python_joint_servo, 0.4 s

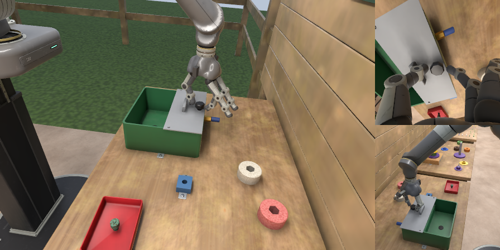R joints -14 49 -6 86 -8 53 17, 676 106 149, 0 0 -100, 90 -43 0, 43, tips 0 -34 176, 30 121 160, 0 32 179, -30 125 157. Torso joints 883. Base. Camera 693 -637 565, -6 82 -58, 99 12 6
arm.servo_j([-0.237, 0.852, -0.099, 1.501, -0.137, 0.920, 0.294])
arm.gripper.move(0.043)
arm.move_thumb(0.000, -0.034, 0.176)
arm.move_index(0.030, 0.121, 0.160)
arm.move_middle(0.000, 0.032, 0.179)
arm.move_ring(-0.030, 0.125, 0.157)
torso.move(0.883)
base.move(0.000, 0.000, 0.000)

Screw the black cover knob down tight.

arm.servo_j([-0.188, 0.850, -0.027, 1.501, -0.211, 0.916, 0.039])
arm.gripper.move(0.028)
arm.move_thumb(0.000, -0.026, 0.176)
arm.move_index(0.030, 0.125, 0.156)
arm.move_middle(0.000, 0.024, 0.178)
